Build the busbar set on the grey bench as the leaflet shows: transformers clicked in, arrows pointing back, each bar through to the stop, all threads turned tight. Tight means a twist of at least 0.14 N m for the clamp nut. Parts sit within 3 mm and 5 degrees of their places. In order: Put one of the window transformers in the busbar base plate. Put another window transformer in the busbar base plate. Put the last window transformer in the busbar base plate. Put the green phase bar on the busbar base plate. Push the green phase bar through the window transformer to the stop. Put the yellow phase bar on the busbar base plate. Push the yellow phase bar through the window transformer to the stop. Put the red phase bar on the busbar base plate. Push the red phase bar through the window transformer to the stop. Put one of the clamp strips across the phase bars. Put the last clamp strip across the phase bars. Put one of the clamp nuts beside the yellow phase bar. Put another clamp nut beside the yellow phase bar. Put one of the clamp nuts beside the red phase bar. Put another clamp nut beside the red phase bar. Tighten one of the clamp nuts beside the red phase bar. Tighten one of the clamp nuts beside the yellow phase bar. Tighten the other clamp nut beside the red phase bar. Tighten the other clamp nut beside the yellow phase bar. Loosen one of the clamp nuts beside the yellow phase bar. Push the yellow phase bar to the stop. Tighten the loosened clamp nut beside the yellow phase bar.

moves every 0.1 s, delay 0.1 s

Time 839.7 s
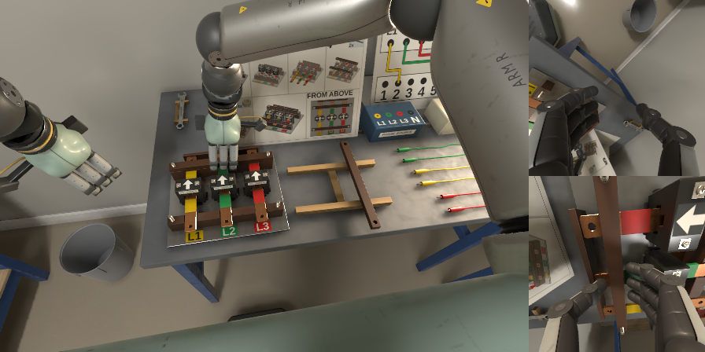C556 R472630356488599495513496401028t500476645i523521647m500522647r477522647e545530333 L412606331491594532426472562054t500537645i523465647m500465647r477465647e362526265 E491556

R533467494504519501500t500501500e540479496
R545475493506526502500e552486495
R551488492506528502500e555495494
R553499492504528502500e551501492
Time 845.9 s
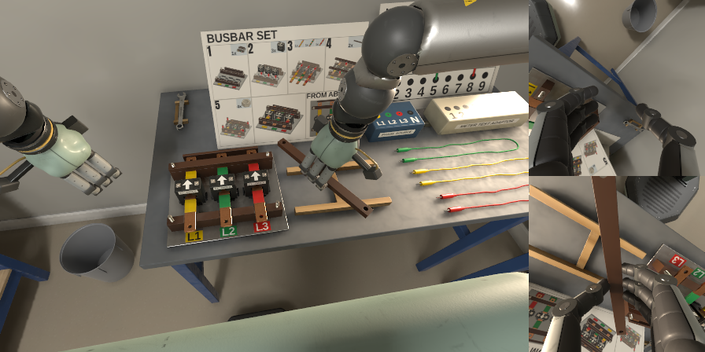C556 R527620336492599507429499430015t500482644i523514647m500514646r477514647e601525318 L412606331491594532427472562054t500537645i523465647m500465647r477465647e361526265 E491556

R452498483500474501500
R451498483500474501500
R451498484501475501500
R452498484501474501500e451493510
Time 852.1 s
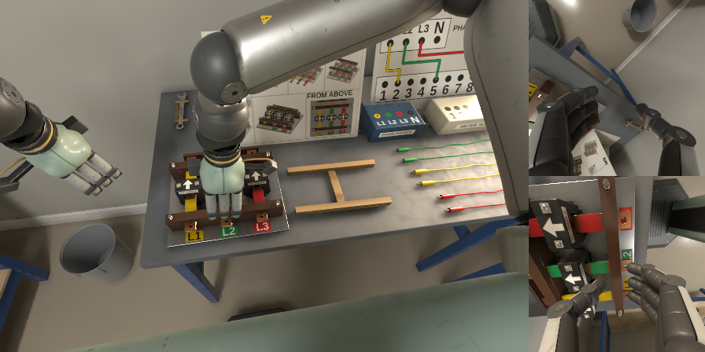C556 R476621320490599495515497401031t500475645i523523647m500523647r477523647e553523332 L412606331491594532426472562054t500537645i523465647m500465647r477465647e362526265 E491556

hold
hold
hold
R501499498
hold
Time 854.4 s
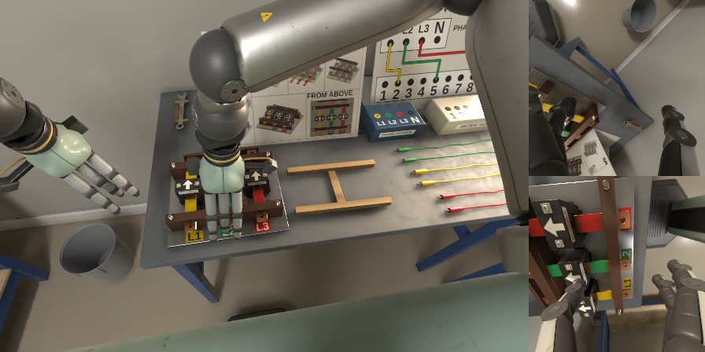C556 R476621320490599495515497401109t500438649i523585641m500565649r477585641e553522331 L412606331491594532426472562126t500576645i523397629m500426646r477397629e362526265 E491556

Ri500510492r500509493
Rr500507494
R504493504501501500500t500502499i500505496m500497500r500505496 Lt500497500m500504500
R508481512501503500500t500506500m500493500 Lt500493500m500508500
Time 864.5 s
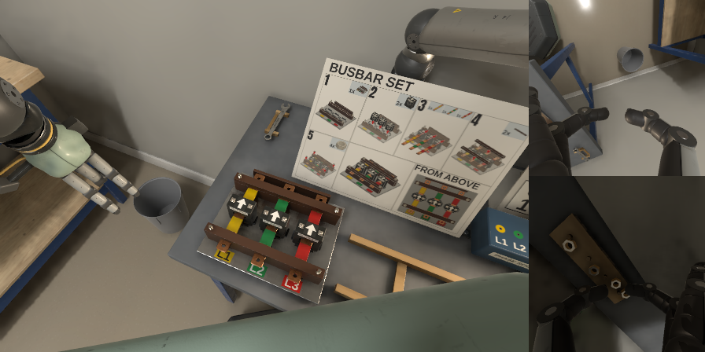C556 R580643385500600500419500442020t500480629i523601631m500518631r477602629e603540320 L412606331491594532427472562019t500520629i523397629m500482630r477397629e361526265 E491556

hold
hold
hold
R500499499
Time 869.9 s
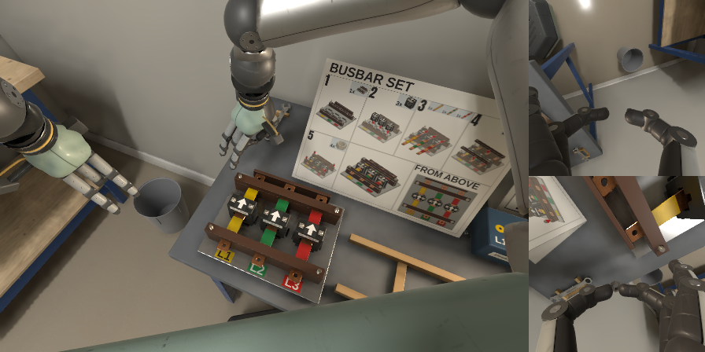C556 R490622357499599512421507438007t500485629i523579645m500510630r477577645e558524332 L412606331491594532426472562019t500520629i523397629m500482630r477397629e362526265 E491556

R486513467492492499500
R493511482495496500500
R498507492498498500500
hold
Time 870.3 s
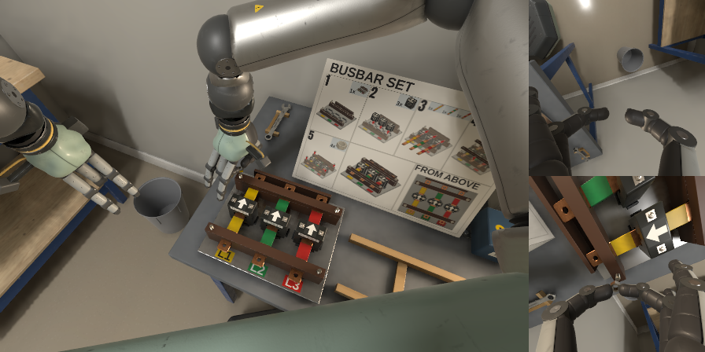C556 R483627343500600500430500429007t500485629i523579645m500510630r477577645e552527333 L412606331491594532426472562019t500520629i523397629m500482630r477397629e362526265 E491556

R501500499500500500500
hold
hold
R501501500
R501504501
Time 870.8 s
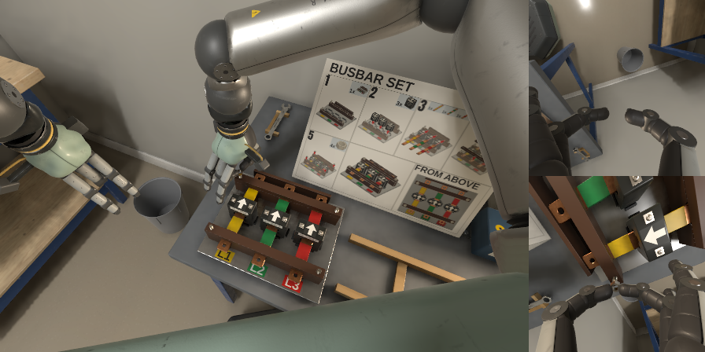C556 R483628342500600500430500428007t500485629i523579645m500510630r477577645e551528333 L412606331491594532426472562019t500520629i523397629m500482630r477397629e362526265 E491556

R502504501
R501504500
R501504499
R501504499
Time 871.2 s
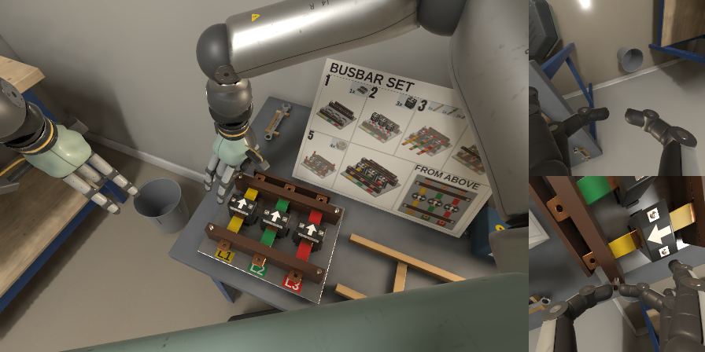C556 R483629343500600500430500428007t500485629i523579645m500510630r477577645e551529333 L412606331491594532426472562019t500520629i523397629m500482630r477397629e362526265 E491556

R501504499
R501504499
R501499499
hold
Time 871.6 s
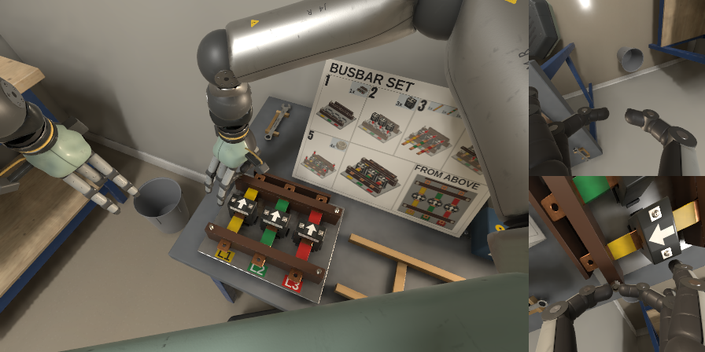C556 R483631343500600500430500428007t500485629i523579645m500510630r477577645e550530334 L412606331491594532426472562019t500520629i523397629m500482630r477397629e362526265 E491556

hold
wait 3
R502500500500506500500
R502500500499514500500t500507496i500501500m500491496r500502499
R502500500499529500500t500509495m500488494e501504501
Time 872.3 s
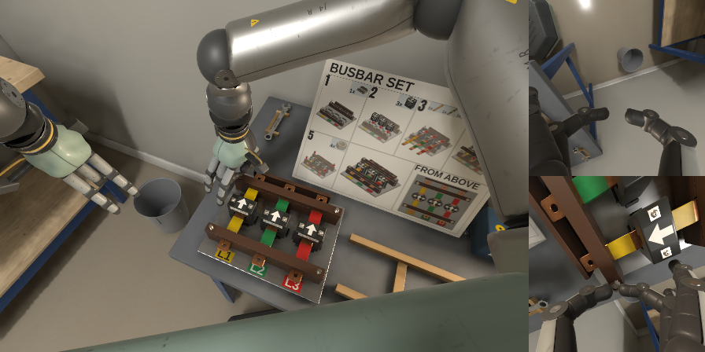C556 R483631343500600500428500431007t500485629i523579645m500510630r477577645e551530334 L412606331491594532426472562019t500520629i523397629m500482630r477397629e362526265 E491556

R501500500500543500500i500499500m500487493r500501499e499500500
R502500500500548500500
R502500500500550500500r500499500e499501500
R502500500500551500500e499500500
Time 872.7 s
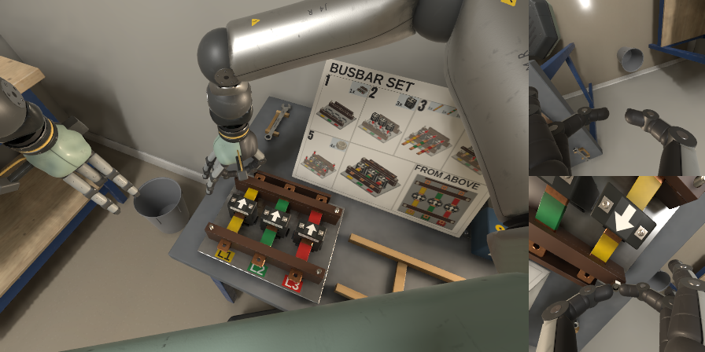C556 R483631343500600500402500479007t500486629i523578645m500510631r477578644e551532334 L412606331491594532426472562019t500520629i523397629m500482630r477397629e362526265 E491556

R502500500500550500500e500504501
R502500500500549500500e500500500
R503500500500549500500e500500500
R503500500500550500500
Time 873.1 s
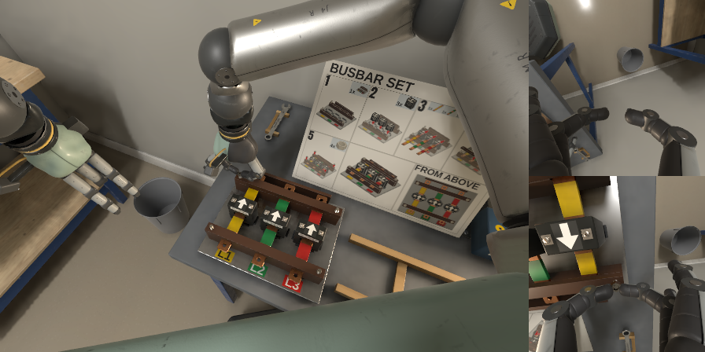C556 R483631343500600500419500559007t500486629i523578645m500510631r477578645e551531334 L412606331491594532426472562019t500520629i523397629m500482630r477397629e362526265 E491556

R503500500499547500500e502509502
R503500500499530500500
R503500500500511500500
hold
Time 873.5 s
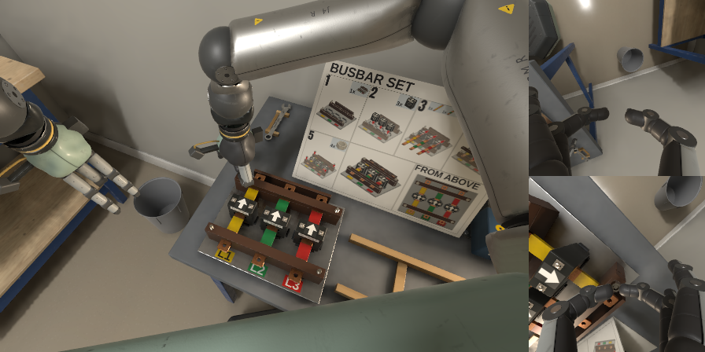C556 R483631343500600500461500592007t500486629i523578645m500510631r477578645e552534334 L412606331491594532426472562019t500520629i523397629m500482630r477397629e362526265 E491556

hold
Rt500504497m500493497
R503499500t500500501m500499500
Rt500499500m500501500
R502497500t500499500
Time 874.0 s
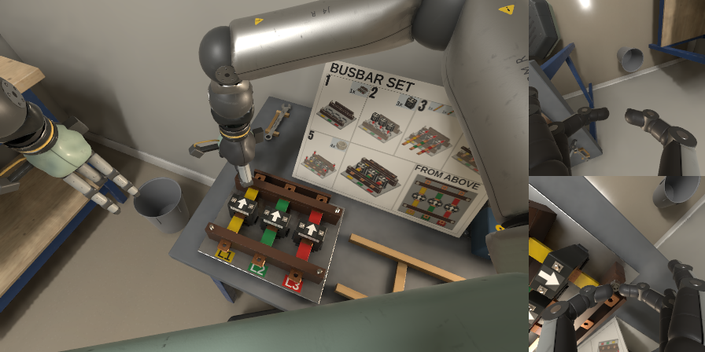C556 R483631343500600500462500593007t500486630i523578645m500510631r477578645e552534335 L412606331491594532426472562019t500520629i523397629m500482630r477397629e362526265 E491556

R502489501t500498500m500502500
R504480505501496500500t500497500i500509496m500505500r500509496
R511479520504488500500t500494500i500513493m500507500r500516492
R519483536507480500500t500496500i500514492r500514492
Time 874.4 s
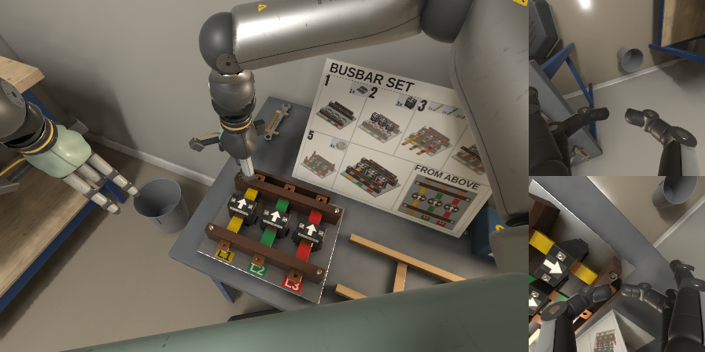C556 R485626346500600501458499591013t500483629i523582643m500514631r477582643e553531334 L412606331491594532426472562019t500520629i523397629m500482630r477397629e362526265 E491556

R526488547508474499500i500513491r500513491
R529492551508472497500i500510493r500511492e511487496
R528495553507471495500i500508494e503490497
R526498551505471493500i500506496r500505496e496494498
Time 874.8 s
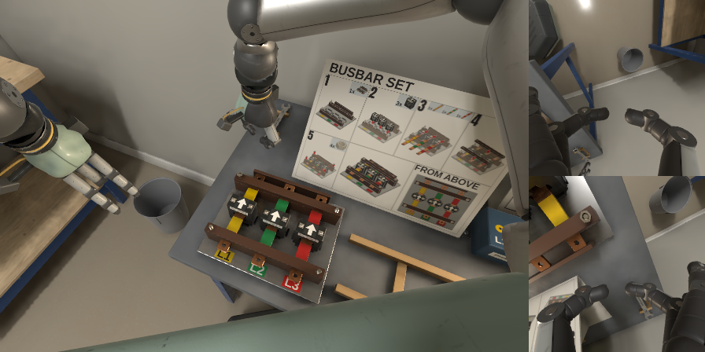C556 R495621367501599512427492568020t500480629i523598633m500518631r477600632e559525332 L412606331491594532427472562019t500520629i523397629m500482630r477397629e361526265 E491556

R525501546504474492500i500504497e492499500
R525502542502478493500e490499500
R528503539500481493500e489503501
R530504537500485494500
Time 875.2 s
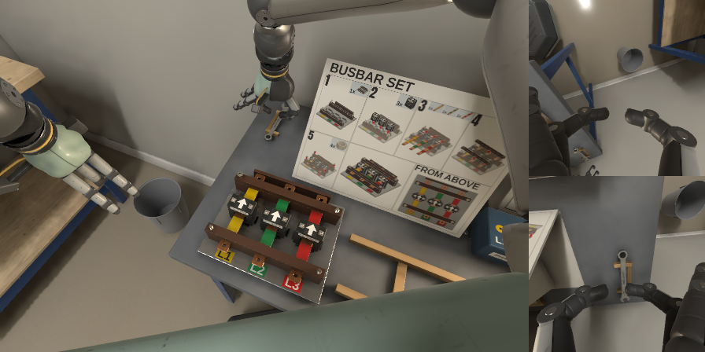C556 R506622387506599516407499537021t500480629i523603629m500518631r477603629e558523332 L412606331491594532426472562019t500520629i523397629m500482630r477397629e362526265 E491556

R534506534499489495500e494516505
R536506532498494496500e493519506
R538508528497500497500
R539508524498505498500
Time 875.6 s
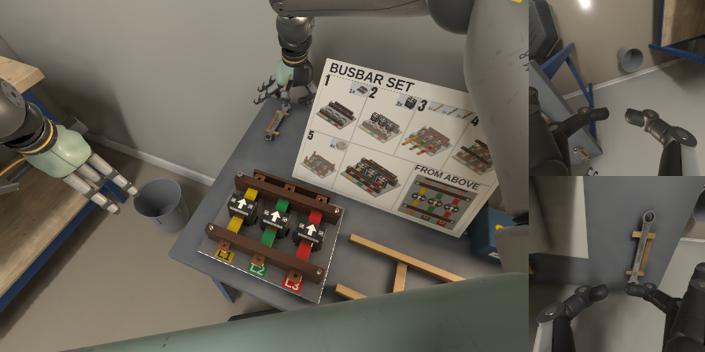C556 R521625402511598514403507524021t500480629i523603629m500518631r477603629e555528333 L412606331491594532426472562019t500520629i523397629m500482630r477397629e361526265 E491556

R542507517498509499500
R544505510498511500500
R543501500499509502500
R540497491499506503500
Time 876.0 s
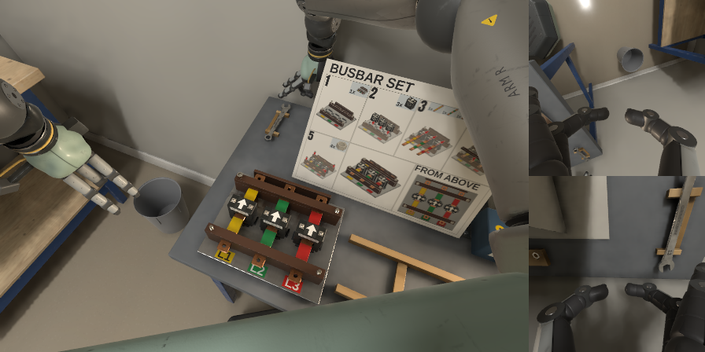C556 R541628408512599508408508537021t500480629i523603629m500518631r477603629e559535334 L412606331491594532426472562019t500520629i523397629m500482630r477397629e362526265 E491556

R538493487499502503500
R537492485500499504500
R534492486500498504500
R533494486500498504500
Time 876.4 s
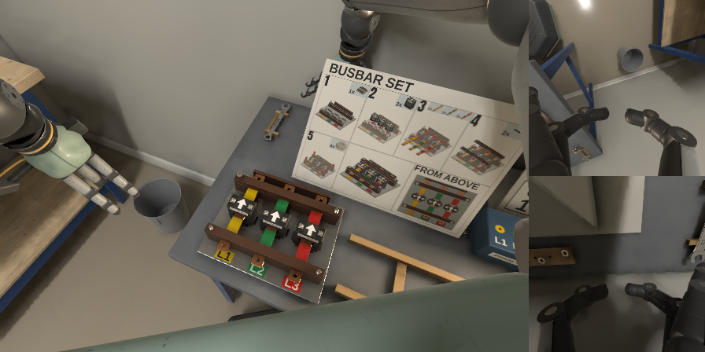C556 R555625403508599508408504538021t500480629i523603629m500518631r477603629e574531332 L412606331491594532426472562019t500520629i523397629m500482630r477397629e361526265 E491556

R531498485500498504500
R531504483500498503500
R529510480500501503500
R526517479499505503500
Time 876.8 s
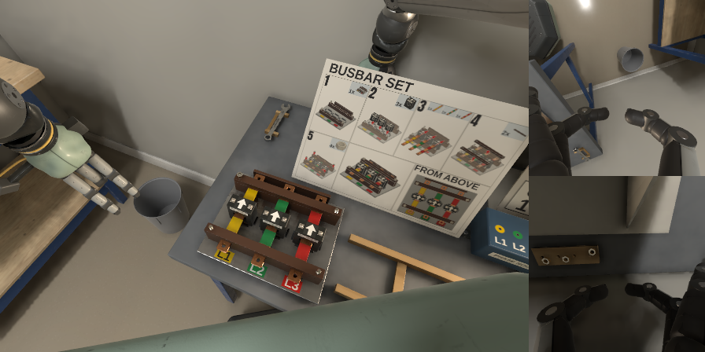C556 R568626397502600508407499536021t500480629i523603629m500518631r477603629e591530325 L412606331491594532427472562019t500520629i523397629m500482630r477397629e361526265 E491556

R519523480496511502500
R511526481494515501500
R504520486495513501500
R501512491497508501500
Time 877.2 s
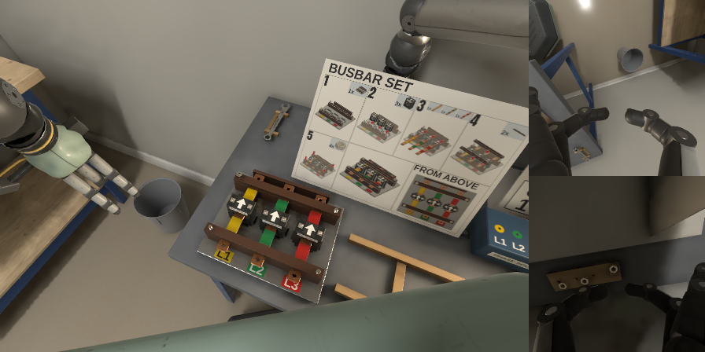C556 R575636388500600502414499551021t500480629i523603629m500518631r477603629e599535322 L412606331491594532427472562019t500520629i523397629m500482630r477397629e361526265 E491556

R500505495498504500500
hold
hold
hold
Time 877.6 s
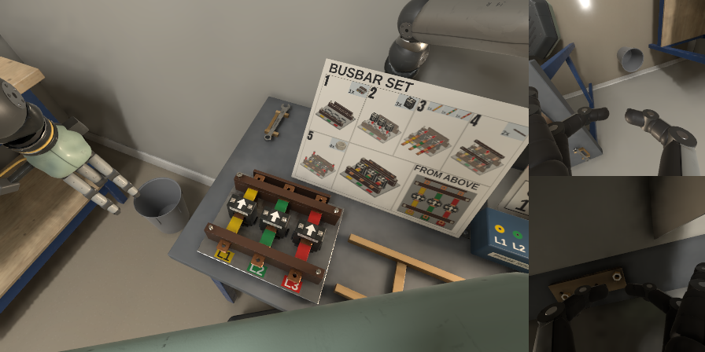C556 R575638387500600500417500555021t500480629i523603629m500518631r477603629e599537322 L412606331491594532427472562019t500520629i523397629m500482630r477397629e361526265 E491556

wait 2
R499506499500499500500
R498512499500498500500
R499513499
R499510499
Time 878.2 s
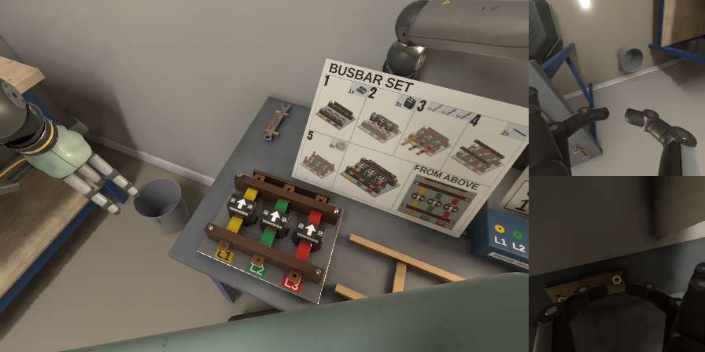C556 R574641387500600499416500554021t500480629i523603629m500518631r477603629e599539323 L412606331491594532427472562019t500520629i523397629m500482630r477397629e361526265 E491556

R500508499e501512501
R500507499
hold
hold
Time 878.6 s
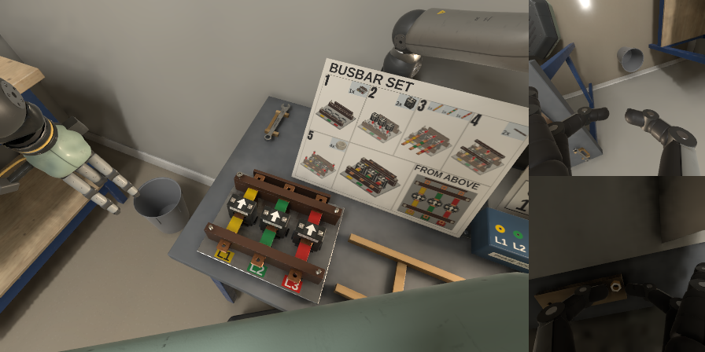C556 R574645387500600499416500554021t500480629i523603629m500518631r477603629e599543323 L412606331491594532427472562019t500520629i523397629m500482630r477397629e361526265 E491556

hold
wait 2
Rt500502500m500498500
R500500499t500505500m500495500
Rm500495500
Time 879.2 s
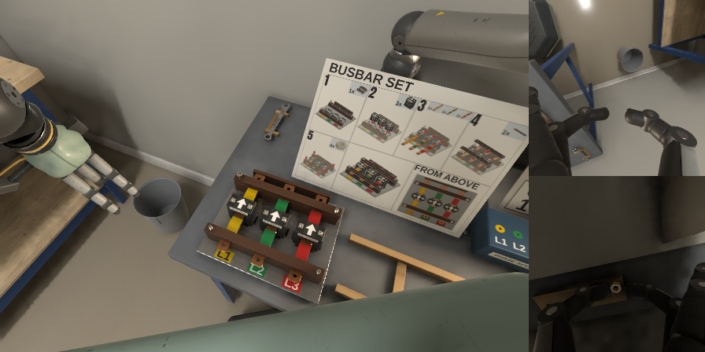C556 R574645387500600500416500554019t500481629i523603629m500517631r477603629e599543323 L412606331491594532427472562019t500520629i523397629m500482630r477397629e361526265 E491556

Rt500505500m500495500
Rm500495500
Rt500504500m500495500
Rt500500499m500498499
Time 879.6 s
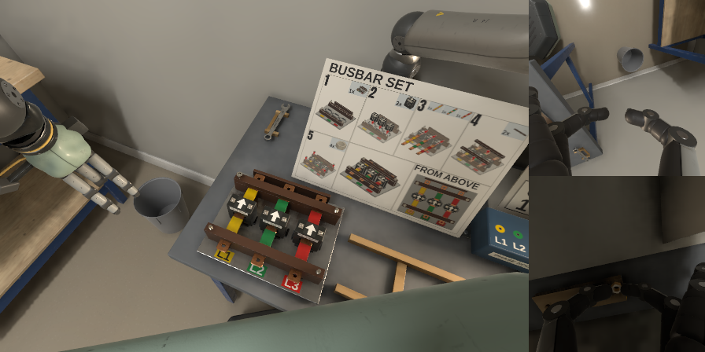C556 R574645387500600500416500554009t500485630i523603629m500512631r477603629e599543323 L412606331491594532427472562019t500520629i523397629m500482630r477397629e361526265 E491556

Rt500501497i500498502m500495496r500498502
Rt500502497i500495504r500495504
Rt500503498i500493506m500495497r500493506
R500498499t500504499i500494505r500494505
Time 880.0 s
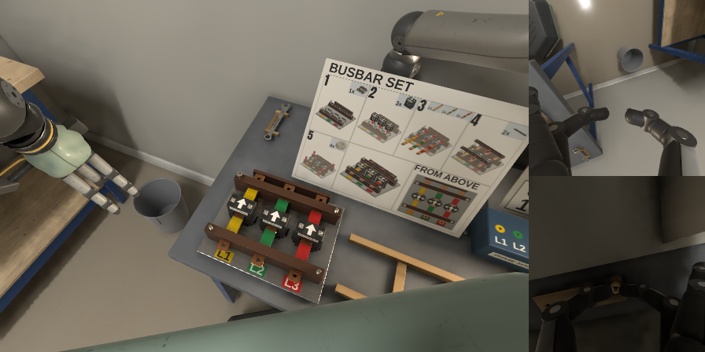C556 R574645387500600500416500554007t500485628i523599632m500510630r477599632e599543323 L412606331491594532427472562019t500520629i523397629m500482630r477397629e361526265 E491556

R500488499501499500500i500494505m500495498r500494505
R500476501502496500500t500504498i500494504r500494504
R500465507505489500500i500495503m500494498r500495503
R498460513507484500500
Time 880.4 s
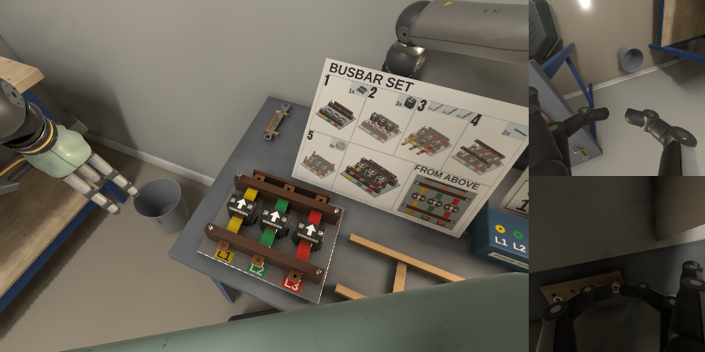C556 R574639388500600502413499550007t500486629i523591638m500511630r477591638e600540322 L412606331491594532427472562019t500520629i523397629m500482630r477397629e361526265 E491556

R488466517504487499500i500494504r500494504
R477475518501493498500i500493504m500494497r500493504
R469485518499498497500
R467492517499502496500
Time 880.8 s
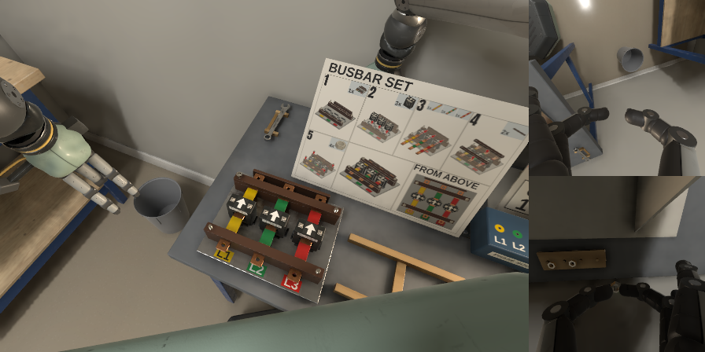C556 R567626396501600507406498535007t500486629i523585642m500510631r477585642e596534324 L412606331491594532427472562019t500520629i523397629m500482630r477397629e361526265 E491556

R466498514499503496500i500497501r500497501
R465502512500503496500i500497502r500497502
R465505511501502495500i500496502r500496502e451506514
R464508511502501495500
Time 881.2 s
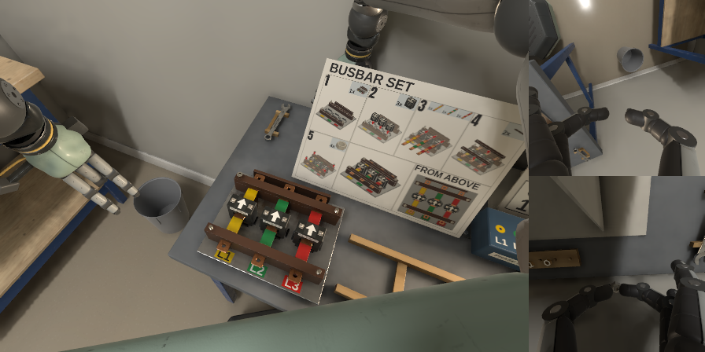C556 R551626403508599506408505539007t500486629i523580644m500510631r477580644e573535333 L412606331491594532427472562019t500520629i523397629m500482630r477397629e361526265 E491556

R462508510502499495500i500499500r500499500
R460506508502496496500
R457499503503488497500i500499500r500499500
R457492495503481499500
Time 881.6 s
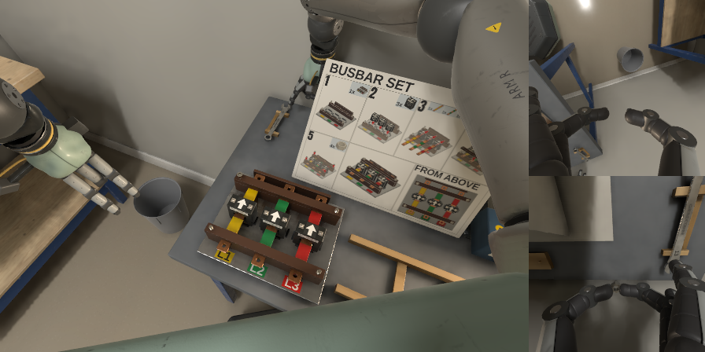C556 R536629407514599509407510535007t500486629i523579645m500510631r477579645e558538335 L412606331491594532426472562019t500520629i523397629m500482630r477397629e361526265 E491556

R459488483502476500500
R463487473502474500500e506478496
R466488466502473500500
R470489462502474500500
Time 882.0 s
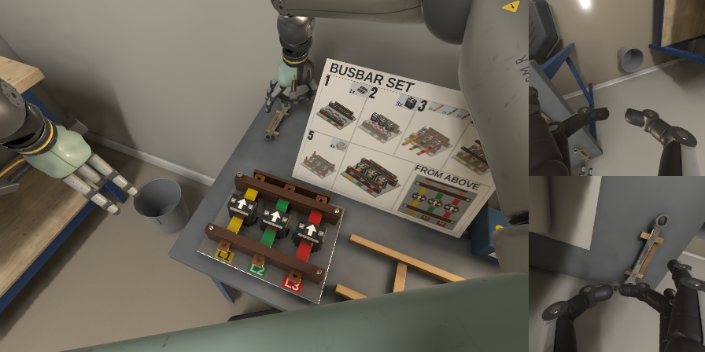C556 R518624400510598516401510499007t500486629i523577645m500510631r477577645e556532334 L412606331491594532426472562019t500520629i523397629m500482630r477397629e361526265 E491556

R471489459501473501500
R471490454501472501500
R470490449501469500500
R469490447500467499500
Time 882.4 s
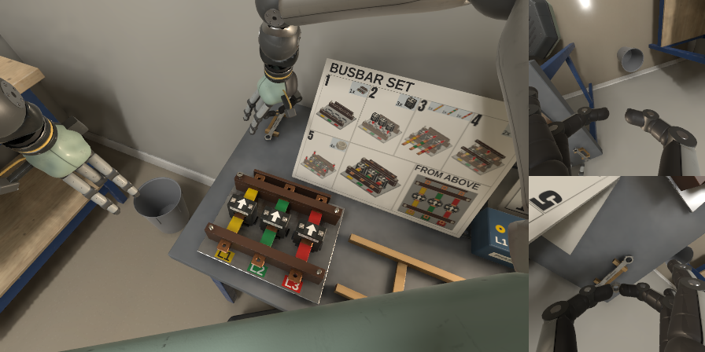C556 R504620381502598521410511459007t500486629i523577645m500510631r477577645e563523331 L412606331491594532426472562019t500520629i523397629m500482630r477397629e361526265 E491556

R468491446499465497500e492484495
R467492446499463496500e485484495
R468494445499462496500e481486495
R470496444499461495500e478488495
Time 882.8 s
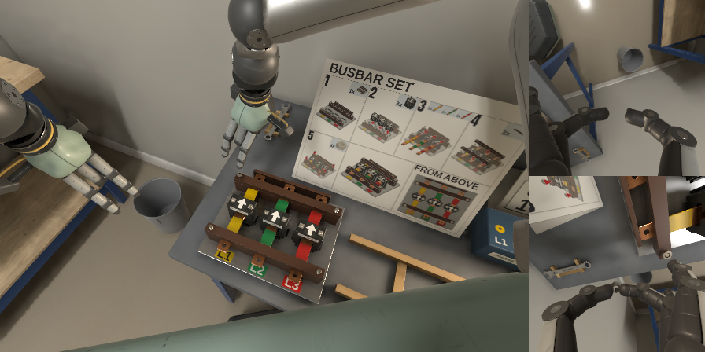C556 R488616355495598519451515414007t500486629i523577645m500510631r477577645e558515328 L412606331491594532426472562019t500520629i523397629m500482630r477397629e362526265 E491556

R472499444498462495500e474491496
R475504443496462494500e470494496
R477509442495461493500e467497496
R480512442494462494500e466502496
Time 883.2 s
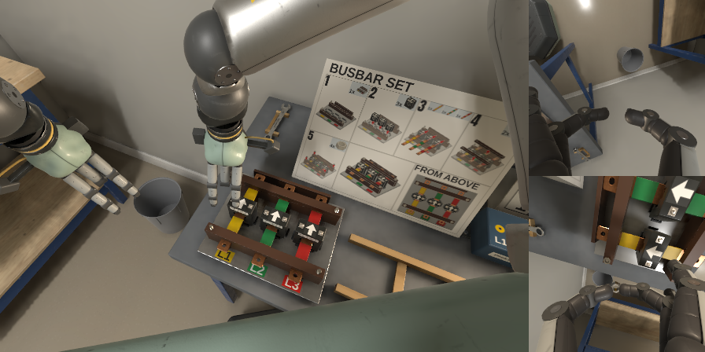C556 R477618334494599513501513401007t500486629i523577645m500510631r477577645e549512327 L412606331491594532426472562019t500520629i523397629m500482630r477397629e361526265 E491556

R483515446493466495500e467505496
R487516452493470495500
R492515467495479497500
R496513481497488499500
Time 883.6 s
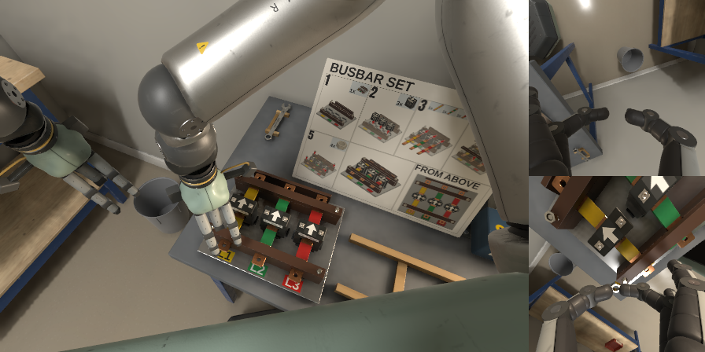C556 R470625311500600501550501414007t500486629i523577645m500510631r477577645e533513325 L412606331491594532426472562019t500520629i523397629m500482630r477397629e362526266 E491556

R499508492
R501502498499499500500
hold
hold
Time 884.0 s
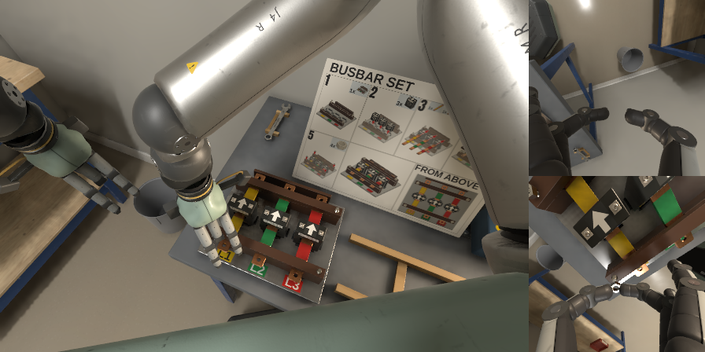C556 R469627309500600499554499416007t500486629i523577645m500510631r477577645e531515325 L412606331491594532426472562019t500520629i523397629m500482630r477397629e362526266 E491556

hold
hold
hold
R502499501
hold
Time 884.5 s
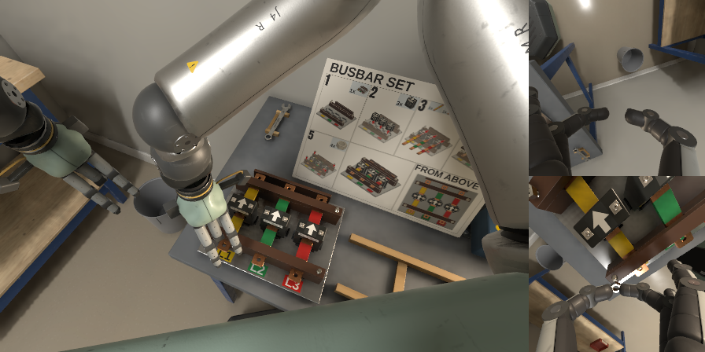C556 R469627309500600499554499416007t500486629i523577645m500510631r477577645e532515325 L412606331491594532426472562019t500520629i523397629m500482630r477397629e362526266 E491556

hold
R501500499
hold
R501501499
R501503499
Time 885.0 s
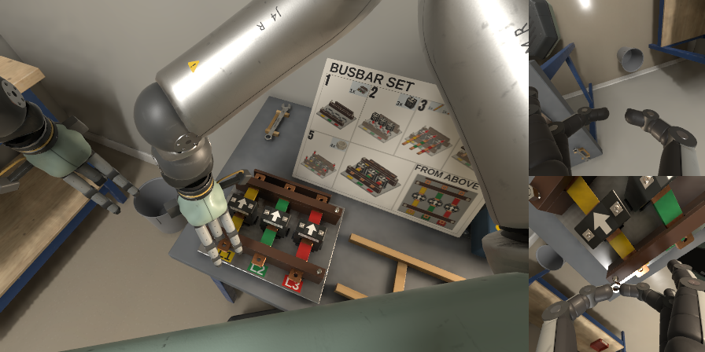C556 R470627310500600499554499416007t500486629i523577645m500510631r477577645e531515325 L412606331491594532426472562019t500520629i523397629m500482630r477397629e362526266 E491556

R501504499
R501505499
R501504499
R501504499
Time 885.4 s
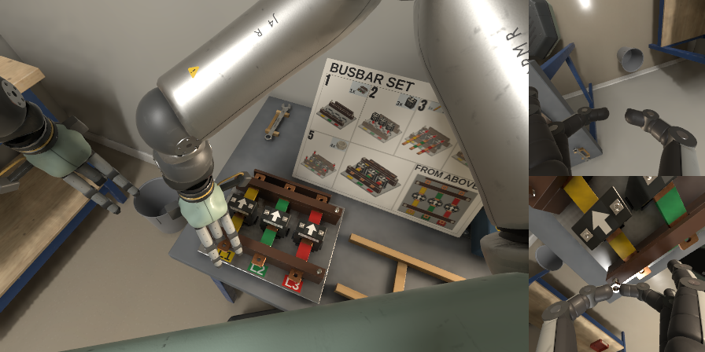C556 R469629310500600499554499416007t500486629i523577645m500510631r477577645e531516326 L412606331491594532426472562019t500520629i523397629m500482630r477397629e362526266 E491556

R501504499t500503499m500493496
R501504499
R501504499
R501499499
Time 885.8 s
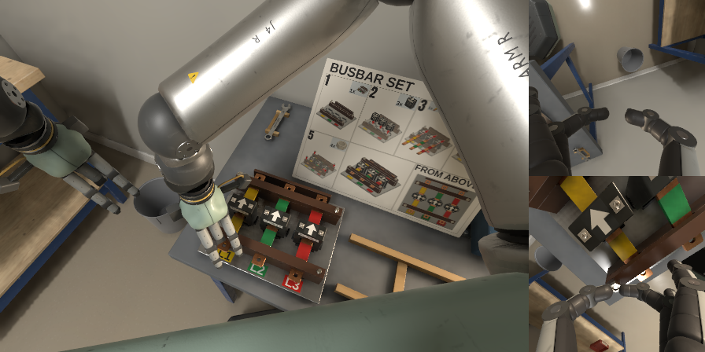C556 R469631310500600499554500416007t500485629i523577645m500510630r477577645e530518326 L412606331491594532426472562019t500520629i523397629m500482630r477397629e362526266 E491556

hold
hold
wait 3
R501495499
R501492499501500500500
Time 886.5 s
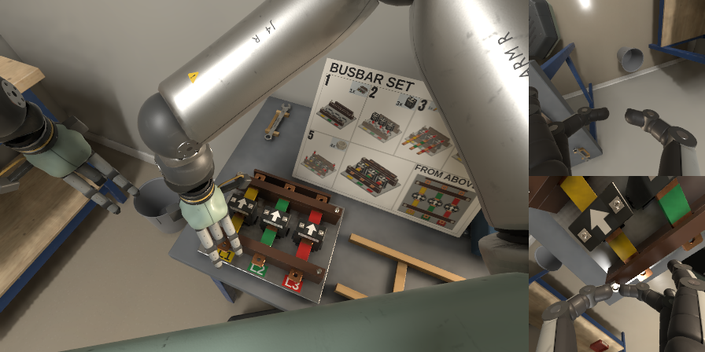C556 R469631310500600499554499416007t500485630i523577645m500510630r477577645e530518326 L412606331491594532426472562019t500520629i523397629m500482630r477397629e362526266 E491556

R501493499t500505497
Rt500504498m500498500
Rt500500501i500525484m500502503r500525484
Rt500503501m500500503
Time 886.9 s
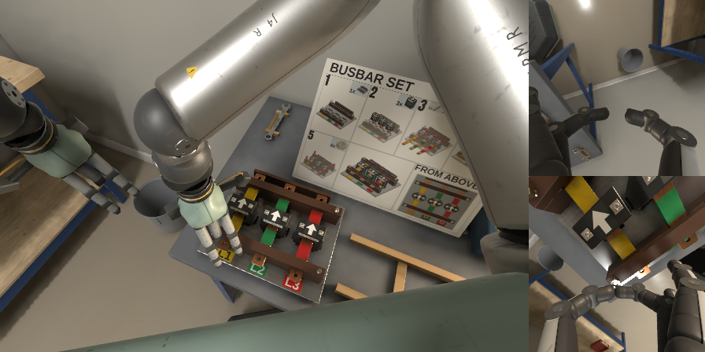C556 R469629310500600500554500416000t500489628i523578645m500504628r477578645e531516326 L412606331491594532426472562019t500520629i523397629m500482630r477397629e362526266 E491556

Rt500504501
Rt500501500m500503501
Rt500496499m500507500
Rt500492500m500510500
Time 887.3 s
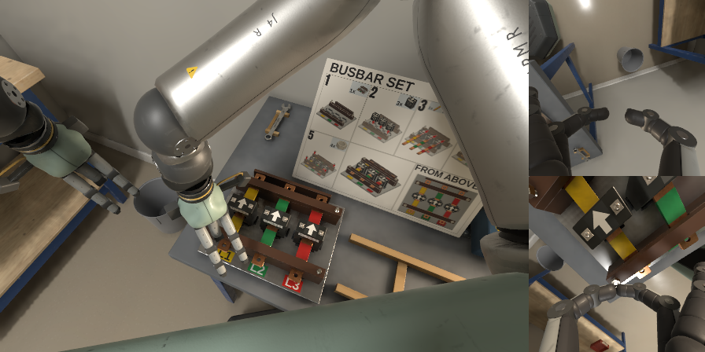C556 R469629310500600500554500416001t500490629i523602630m500508631r477602630e531516325 L412606331491594532426472562019t500520629i523397629m500482630r477397629e362526266 E491556

Rt500493500
hold
hold
hold
R501501499
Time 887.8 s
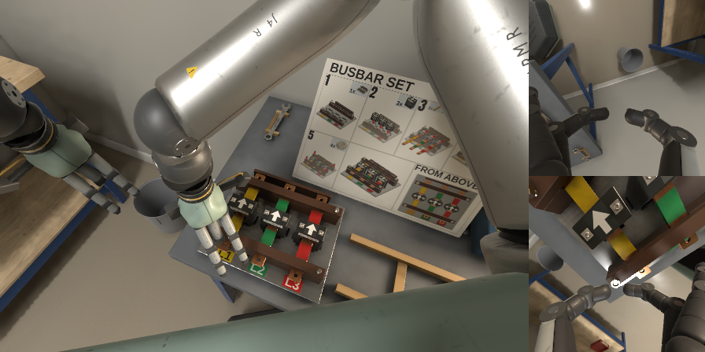C556 R469629310500600500554500416015t500483629i523602629m500516631r477602629e531516325 L412606331491594532426472562019t500520629i523397629m500482630r477397629e362526266 E491556

R501504500
R501506500
R502507500
R502504499
